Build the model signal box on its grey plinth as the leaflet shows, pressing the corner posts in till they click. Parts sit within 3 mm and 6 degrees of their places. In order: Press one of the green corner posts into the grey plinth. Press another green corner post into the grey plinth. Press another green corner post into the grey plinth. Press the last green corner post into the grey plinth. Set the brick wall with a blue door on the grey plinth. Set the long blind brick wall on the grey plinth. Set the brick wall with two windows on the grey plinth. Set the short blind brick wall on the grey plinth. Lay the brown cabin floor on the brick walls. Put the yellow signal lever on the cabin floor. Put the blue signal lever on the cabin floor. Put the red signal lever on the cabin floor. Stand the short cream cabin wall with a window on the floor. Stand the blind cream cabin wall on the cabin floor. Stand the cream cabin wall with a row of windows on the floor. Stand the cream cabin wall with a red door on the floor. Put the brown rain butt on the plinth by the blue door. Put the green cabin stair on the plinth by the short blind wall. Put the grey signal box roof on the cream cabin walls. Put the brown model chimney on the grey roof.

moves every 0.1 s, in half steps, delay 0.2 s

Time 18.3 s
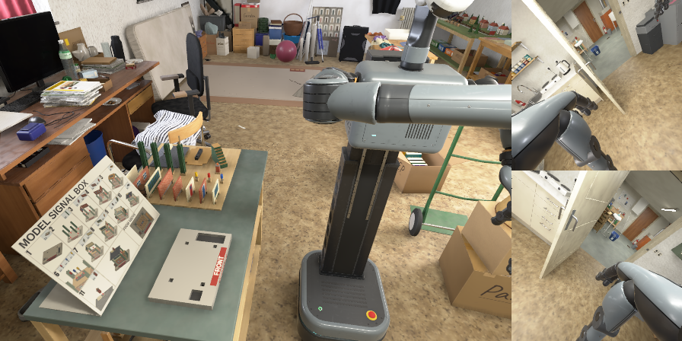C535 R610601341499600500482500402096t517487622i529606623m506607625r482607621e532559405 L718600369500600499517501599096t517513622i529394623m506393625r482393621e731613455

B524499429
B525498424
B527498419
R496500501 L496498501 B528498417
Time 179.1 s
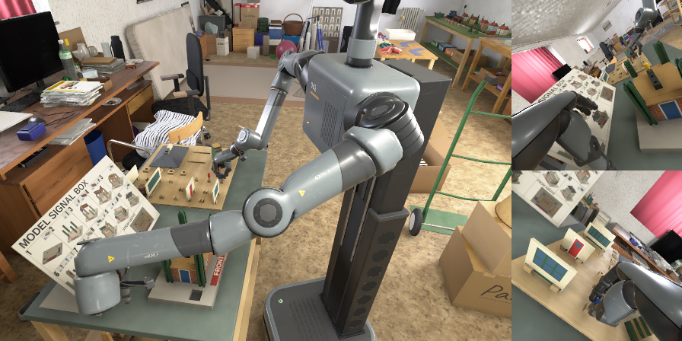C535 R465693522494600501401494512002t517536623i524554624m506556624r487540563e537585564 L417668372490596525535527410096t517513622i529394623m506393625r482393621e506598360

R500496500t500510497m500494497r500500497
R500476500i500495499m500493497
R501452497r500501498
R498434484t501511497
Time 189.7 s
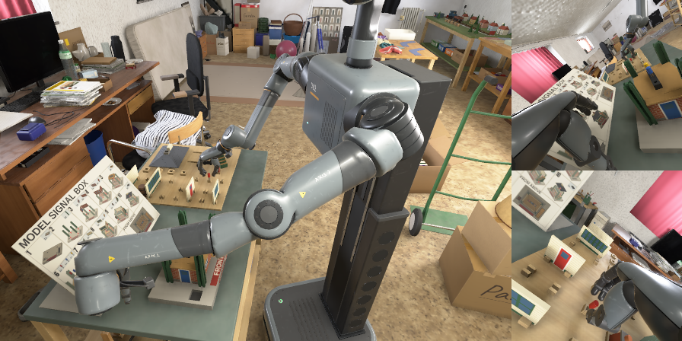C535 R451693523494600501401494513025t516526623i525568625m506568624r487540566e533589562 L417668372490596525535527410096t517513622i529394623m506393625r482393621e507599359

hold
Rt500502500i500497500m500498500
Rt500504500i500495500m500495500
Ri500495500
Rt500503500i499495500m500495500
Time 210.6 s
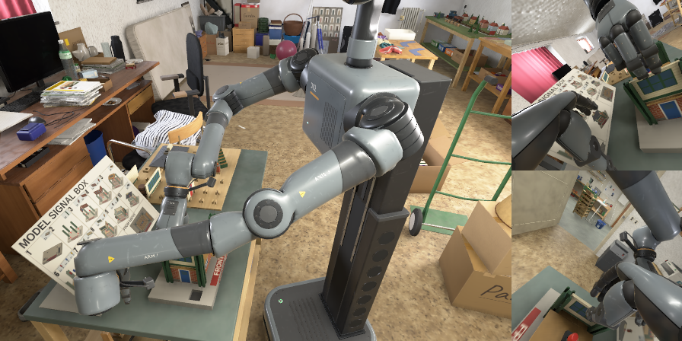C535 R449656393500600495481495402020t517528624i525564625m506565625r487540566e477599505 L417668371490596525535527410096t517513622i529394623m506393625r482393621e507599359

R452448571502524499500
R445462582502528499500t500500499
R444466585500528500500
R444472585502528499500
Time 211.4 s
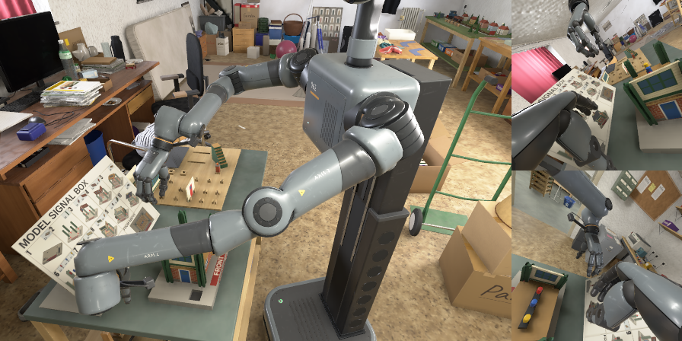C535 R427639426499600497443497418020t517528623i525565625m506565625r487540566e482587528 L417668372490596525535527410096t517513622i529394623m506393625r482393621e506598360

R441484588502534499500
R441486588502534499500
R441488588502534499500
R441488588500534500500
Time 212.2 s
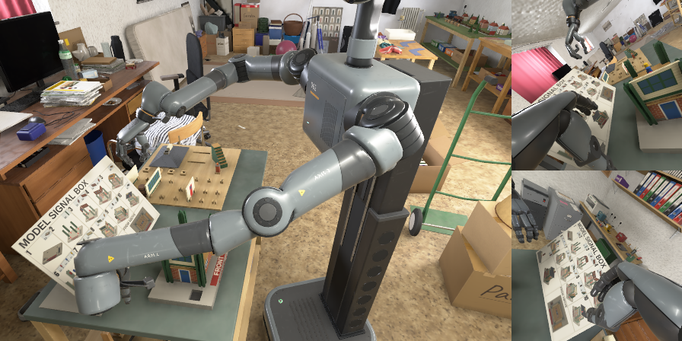C535 R400633465499600499410498457020t517528623i525565625m506565625r487540566e488581539 L417668372490596525535527410096t517513622i529394623m506393625r482393621e506598360

R443492587500532500500e501492502
R441494588500532500500
R441496588502532499500
R442496585503530501500
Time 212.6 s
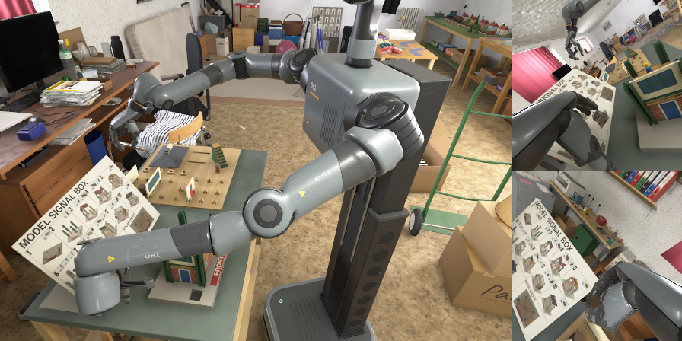C535 R387632485499600499402499480020t517528623i525565625m506565625r487540566e488579539 L417668372490596525535527410096t517513622i529394623m506393625r482393621e506599359

R442498585503528501500
R440500586500526500500
R445504582500524500500
R458506565503520501500
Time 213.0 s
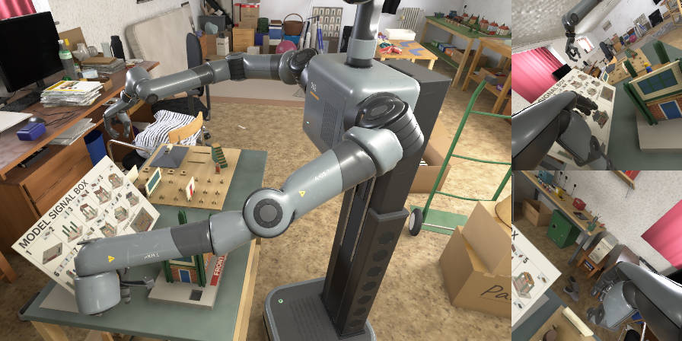C535 R374631504500600500400500502020t517528623i525565625m506565625r487540566e484580534 L417668372490596525535527410096t517513622i529394623m506393625r482393621e506599359

R471510543503514501500
R484506521
hold
hold
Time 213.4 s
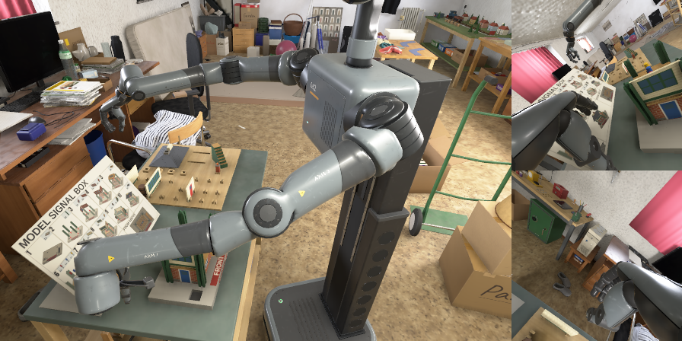C535 R367633515500600500401500513020t517528623i525565625m506565625r487540566e480581528 L417668372490596525535527410096t517513622i529394623m506393625r482393621e506599359

hold
hold
R500502500
R500508500e500502500 Le511518490
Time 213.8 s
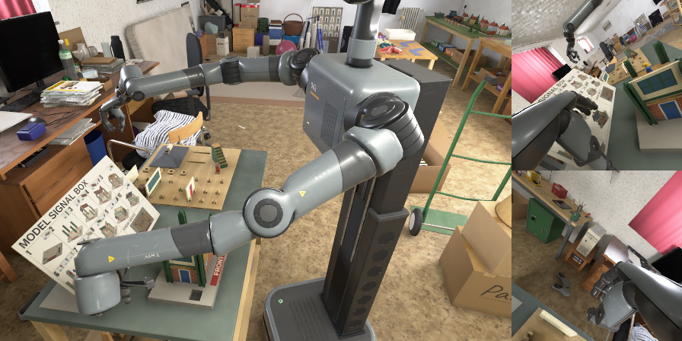C535 R367632515500600500401500513020t517528623i525565625m506565625r487540566e480581528 L417668372490596525535527410096t517513622i529394623m506393625r482393621e506599359

R500512500e500508500 L502498499e517530483
R500514500e500516500 Le516532481
R501520497e500522500 Le513532482
R502526499e500528500 Le513536484
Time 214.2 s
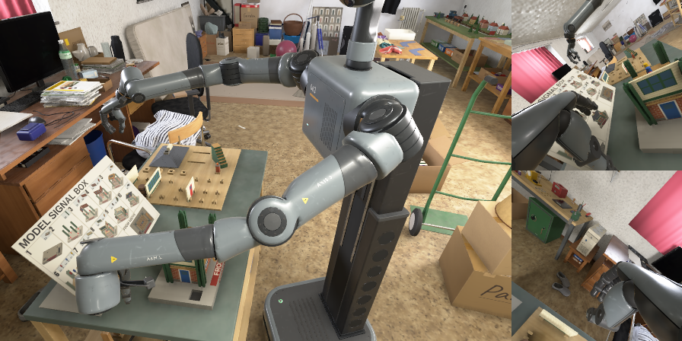C535 R367635515500600500401500513020t517528623i525565625m506565625r487540566e480582528 L417668371490596525535527410096t517513622i529394623m506393625r482393621e509604357

R500530500e500530500 Le513538482
R500534500e500532500 Le511538483
R500534500e500536500 Le509538484
R500536500e500538500 Le509538484
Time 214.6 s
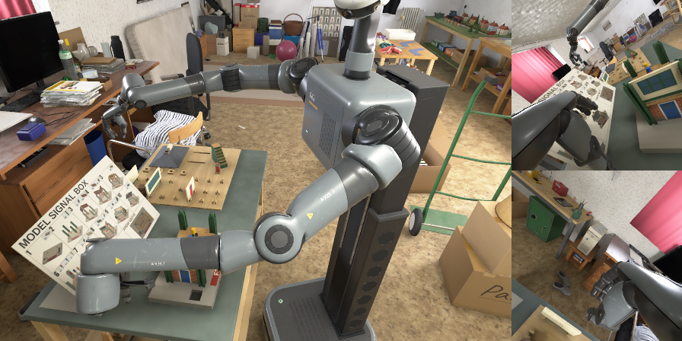C535 R367642515500600500401500513020t517528623i525565625m506565625r487540566e480589528 L417668372490596525535527410096t517513622i529394623m506393625r482393621e512612353

R500540500e500540500 Le507538485
R500542500e500542500 Le506536487
R500544500e500542500 Le505534490
R500544500e500540500 Le503534490
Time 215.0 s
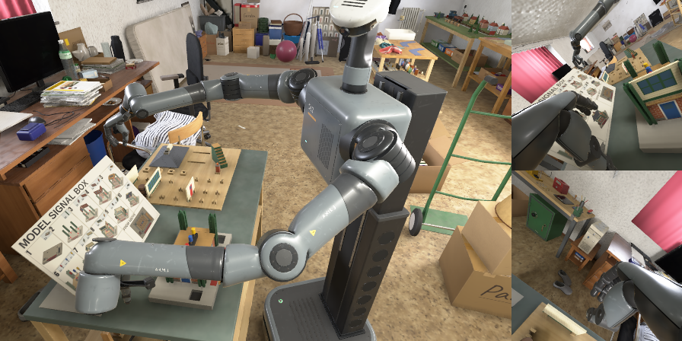C535 R367651515500600500401500513020t517528623i525565625m506565625r487540566e480598528 L417668372490596525535527410096t517513622i529394623m506393625r482393621e514620350

R500542500e500540500 Le502532489
R500540500e500542500 Le500532489
R502538499e501542502 Le501532491
R502536499e501540502 Le499532492
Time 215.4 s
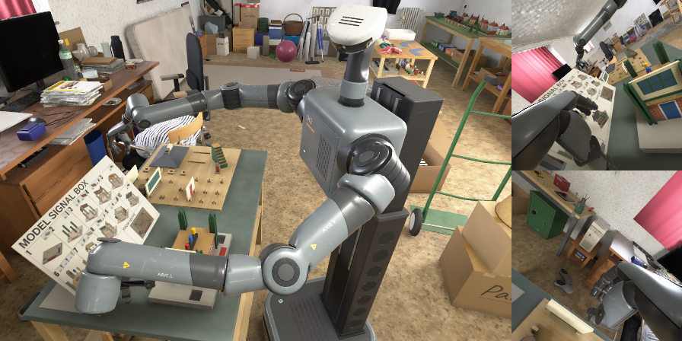C535 R367660515500600500401500513020t517528623i525565625m506565625r487540566e480607528 L417668372490596525535527410096t517513622i529394623m506393625r482393621e514628347

R500534500e501538502 L500500500e499530492
R500530500e500534500 Le500528494
R500526500e500530500 Le499522496
R500522500e500524500 L500500500e499516496
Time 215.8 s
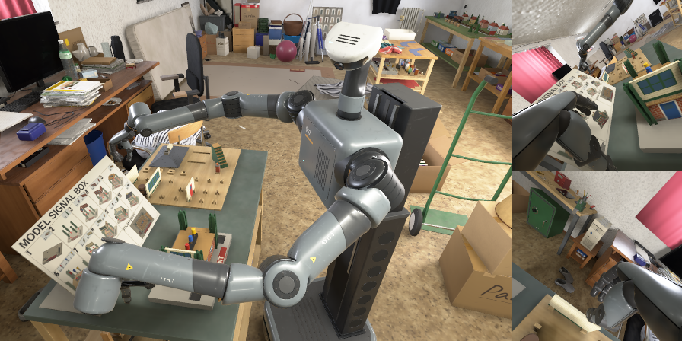C535 R367668514500600500401500513020t517528623i525565625m506565625r487540566e480616528 L417668372490596525535527410096t517513622i529394623m506393625r482393621e514634345

R501520502e500518500 Le499514496
R501514502e500514500 L502502499
R500510500
hold
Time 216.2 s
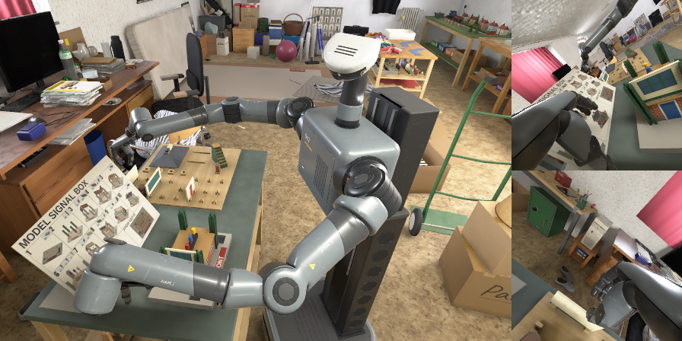C535 R367672515500600500401499513020t517528623i525565625m506565625r487540566e480620528 L417668372490596525535527410096t517513622i529394623m506393625r482393621e514637345

hold
R502500499
hold
hold
R500508500 L500500500
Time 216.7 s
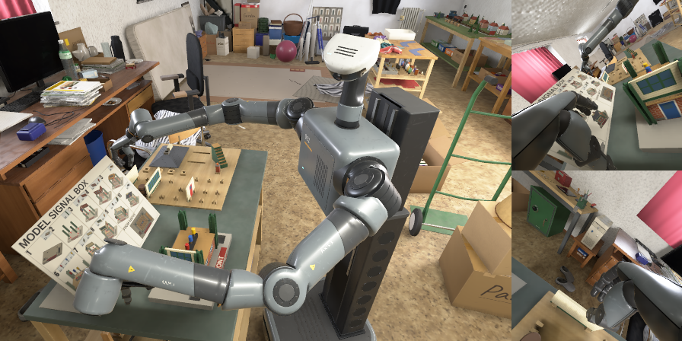C535 R367673514500600501401500512020t517528623i525565625m506565625r487540566e480620528 L417668371490596525535527410096t517513622i529394623m506393625r482393621e514637345

R500520500
R499532498
R500536500
R500526500
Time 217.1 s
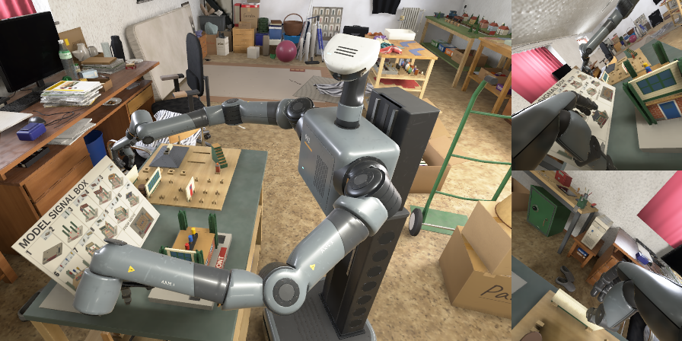C535 R367676514500600500401499512020t517528623i525565625m506565625r487540566e480622527 L417668371490596525535527410096t517513622i529394623m506393625r482393621e514637345

hold
hold
hold
hold
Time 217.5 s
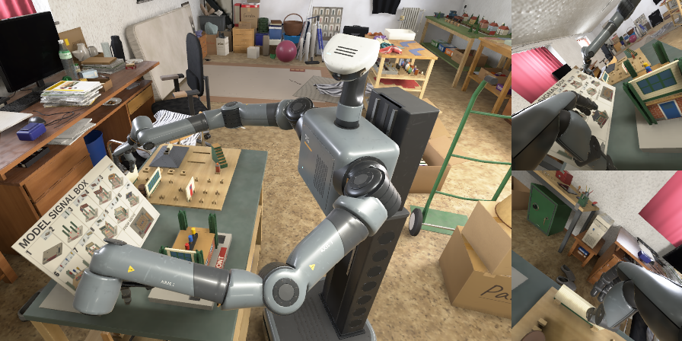C535 R367680514500600500401500512020t517528623i525565625m506565625r487540566e480624526 L417668372490596525535527410096t517513622i529394623m506393625r482393621e514637345

R498514501
R496528501
R498532501
R499526498
R500516500
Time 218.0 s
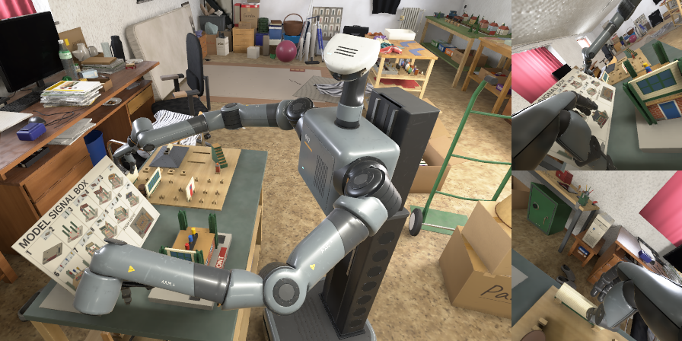C535 R366684515500600500401500512020t517528623i525565625m506565625r487540566e479626524 L417668372490596525535527410096t517513622i529394623m506393625r482393621e514637345

hold
hold
Rt500502500i500495499m500497499
Rt500504500i499493499m500494499
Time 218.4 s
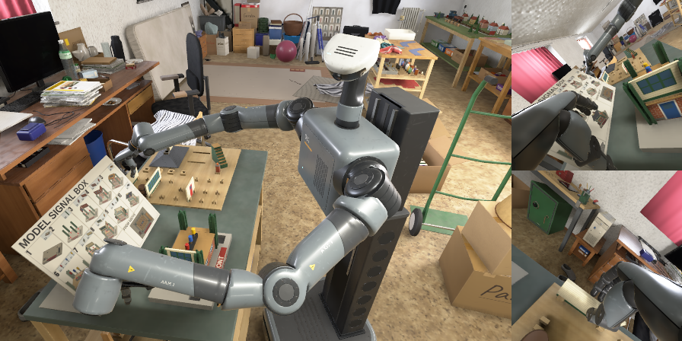C535 R366687514500600500401500512020t517528623i525565625m506565625r487540566e479626523 L417668372490596525535527410096t517513622i529394623m506393625r482393621e514637345

Rm500495500
Rt500504500i500495500m500496500
Rt500503500i500496500m500496500
Rt500503500i500496500m500495500
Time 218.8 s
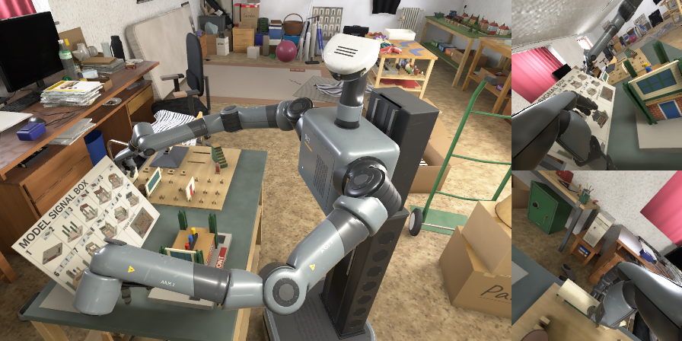C535 R366687514500600500401500512010t517532623i524558624m506560624r487540566e479626523 L417668372490596525535527410096t517513622i529394623m506393625r482393621e514637345

Rt500504500i500495500m500496500
Rt500504500m500495500
Rt500501500i500499500m500499500
Rt501504499i500498499m500499499r500500499
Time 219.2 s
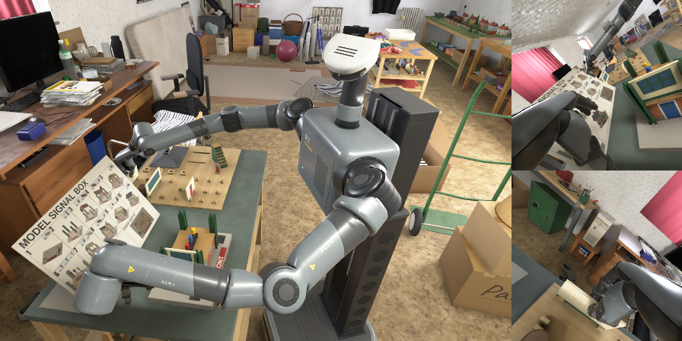C535 R366687514500600500401499512003t517535624i524554625m506554625r487540566e479626523 L417668371490596525535527410096t517513622i529394623m506393625r482393621e514637345

R500498500t501508497i500497498m500498498r500500497
R500492500
R500484500t501508498i500495498m500496499r500500497
R502480499i500494498r500500497
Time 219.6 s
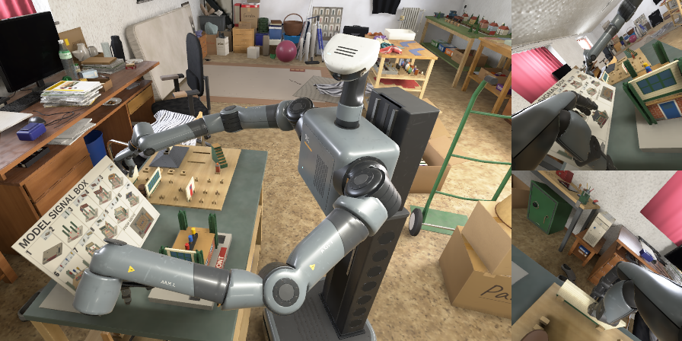C535 R366686514500600501401500512001t517536623i524554625m506554624r487540564e479626524 L417668372490596525535527410096t517513622i529394623m506393625r482393621e514637345

R502482499r500500497
R501488502r500500497
hold
Rr500501497
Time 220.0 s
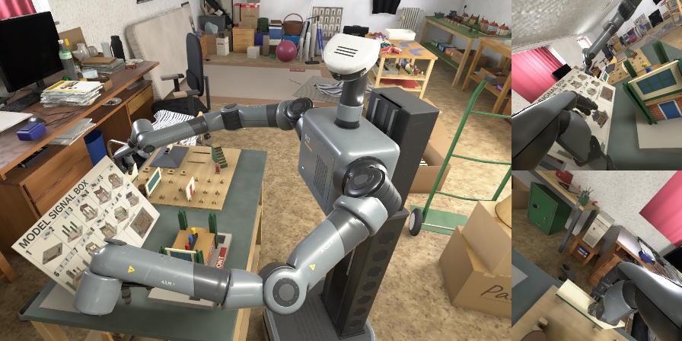C535 R366683515500600501401499513001t517536624i524553624m506554625r487540560e480625525 L417668372490596525535527410096t517513622i529394623m506393625r482393621e514637345

hold
R499494498
R499472498r500501499
R502446499
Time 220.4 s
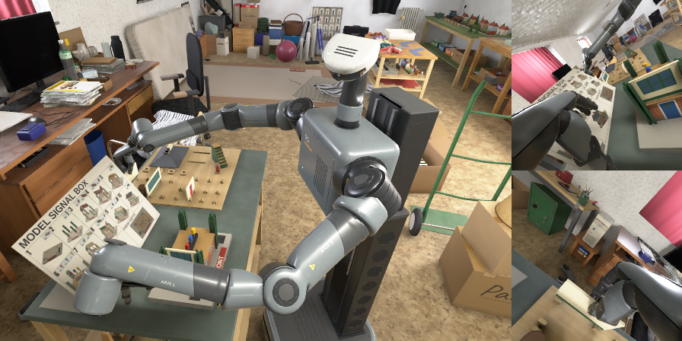C535 R366682514500600501401500512001t517536624i524553624m506554625r487541557e479625525 L417668372490596525535527410096t517513622i529394623m506393625r482393621e514637345

R507420495
R512402491e510460526
R520396484e510456528
R528398479e510454528
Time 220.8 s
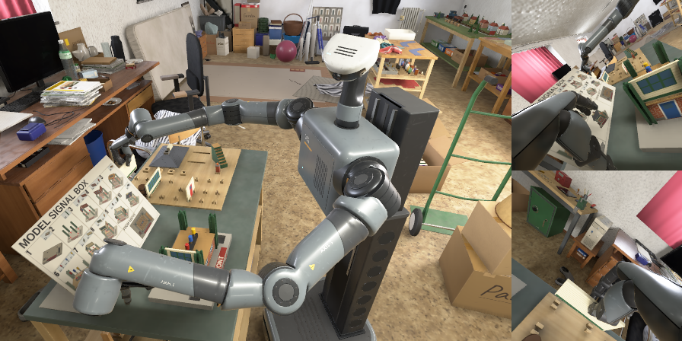C535 R367666513499600501401499512001t517536624i524553624m506554625r487542557e481618529 L417668372490596525535527410096t517513622i529394623m506393625r482393621e514638345

R536402470
R543408461
R550416451
R556426445501500497500
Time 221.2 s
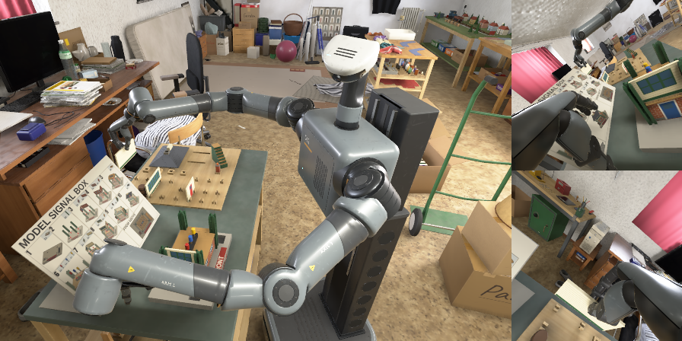C535 R375645507499600501401499513001t517536624i524553624m506554625r487542557e484610535 L417668372490596525535527410096t517513622i529394623m506393625r482393621e514638345

R562436438
R567446433
R567458428
R568466424501500497500
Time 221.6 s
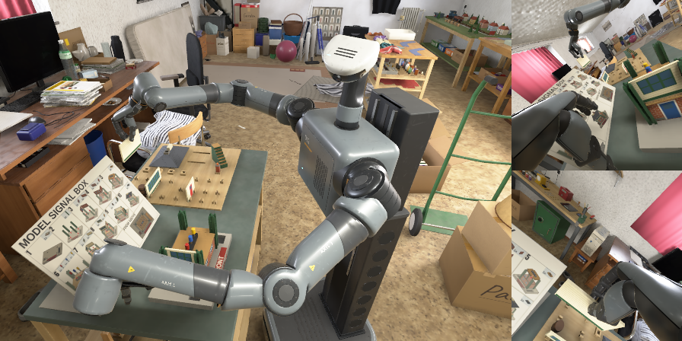C535 R388631494499600501401499513001t517536624i524553624m506554625r487542557e487605539 L417668371490596525535527410096t517513622i529394623m506393625r482393621e514638345

R569474421e499486498
R569482417e492490490
R569490415e485498482
R566496414e481500477
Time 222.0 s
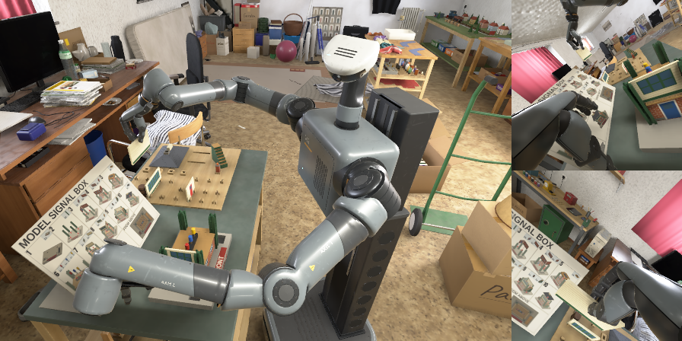C535 R403625477499600502401499513001t517536624i524553624m506554625r487542557e487602539 L417668371490596525535527410096t517513622i529394623m506393625r482393621e514638345

R565502412502500499500e476500470
R563508411
R558514410
R556518409
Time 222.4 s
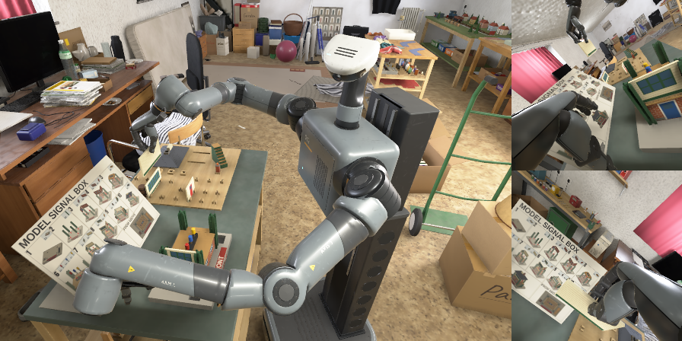C535 R418625458499600503401499513001t517536624i524553624m506554625r487542557e482603532 L417668372490596525535527410096t517513622i529394623m506393625r482393621e514638345

R554526410
R549528409
R547534408501500497500e471496434
R542538407e475484428
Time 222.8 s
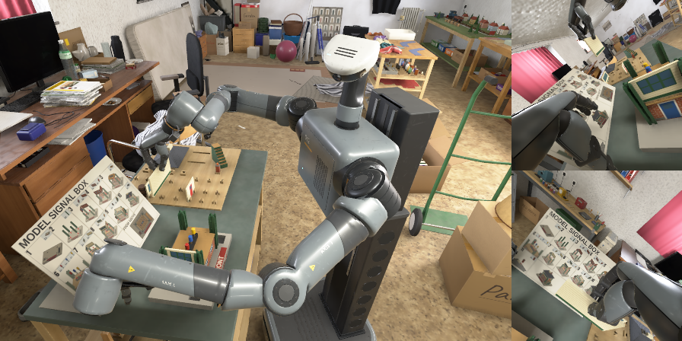C535 R429631438499600503401499513001t517536624i524553624m506554625r487542557e475606519 L417668372490596525535527410096t517513622i529394623m506393625r482393621e514638345

R535542410e478498429
R529546417e482516428
R519544435e487516443
R510534458
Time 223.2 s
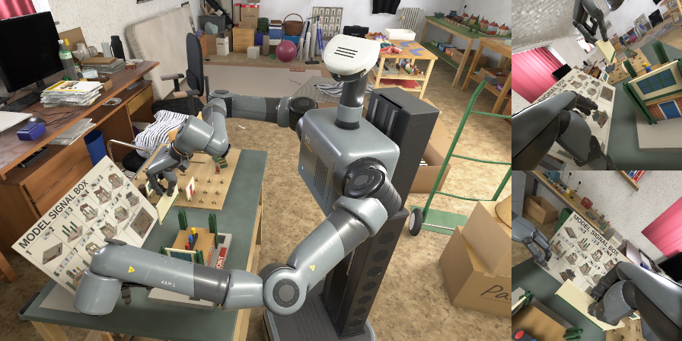C535 R437640418500600504401500513001t517536624i524553624m506554625r487542557e470606503 L417668371490596525535527410096t517513622i529394623m506393625r482393621e514637345

R506518481
hold
R501500502
hold
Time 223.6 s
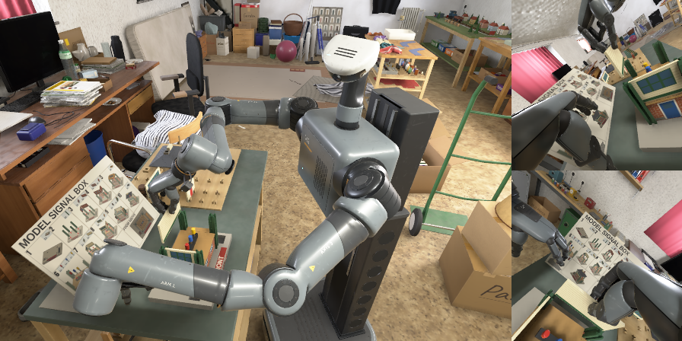C535 R439645412500600503401500513001t517536624i524553624m506554625r487542557e469608498 L417668371490596525535527410096t517513622i529394623m506393625r482393621e514638345

hold
R500504500501500502500t500508498i500496499r500501499
R500506500501500504500
R503508501503500503500
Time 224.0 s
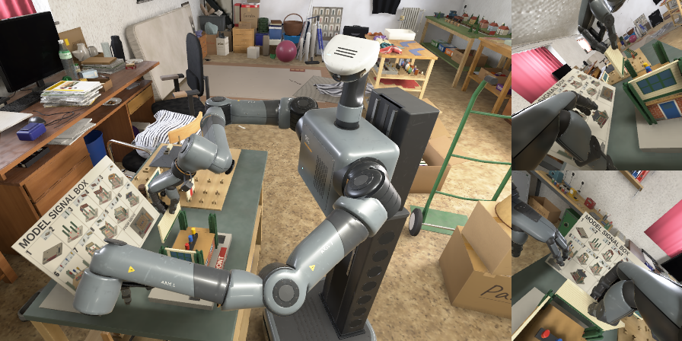C535 R439645412500600503401499513001t517536624i524554625m506554625r486542557e469608498 L417668371490596525535527410096t517513622i529394623m506393625r482393621e514638345

R503508501503500503500
R500512500
R500516500
R500516500
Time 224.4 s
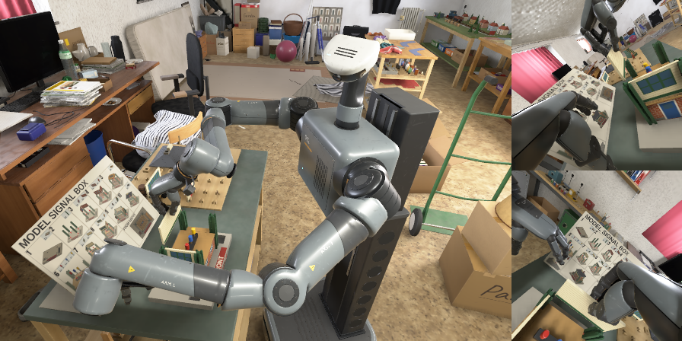C535 R439647412498600505401497513001t517536624i524554625m506554625r486543556e469609498 L417668371490596525535527410096t517513622i529394623m506393625r482393621e514638345

R500514500
R500508500
hold
hold
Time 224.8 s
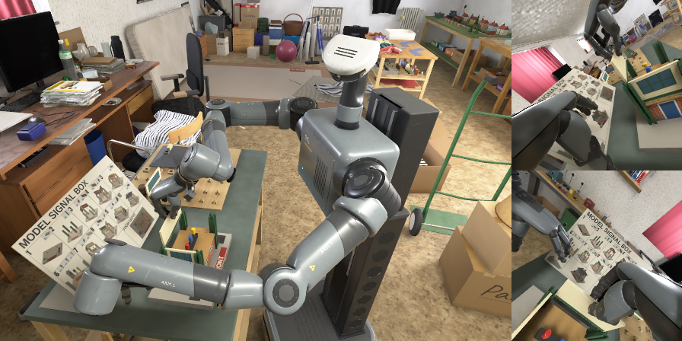C535 R439650412498600505401497513001t517536624i524554625m506554625r486543556e469610498 L417668371490596525535527410096t517513622i529394623m506393625r482393621e514638345

R500524500
R500546500
R500556500
R500554500
